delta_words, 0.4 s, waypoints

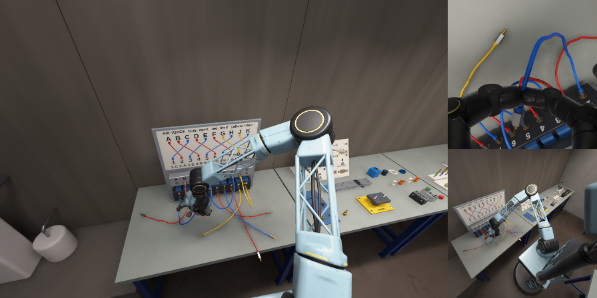R -140 805 561, -14 98 15, -91 -18 36, 0, tips 0 -11 157, 30 95 176, 0 7 159, -30 95 176. Base. Head -9 36. Camera 1003, 0 58 81, 100 0 0

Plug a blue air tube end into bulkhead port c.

R left 27 up 8 away 86 tipaway 2 ccw 29 tipleft 3t500515490i500500500m500475482r500500500 E499500
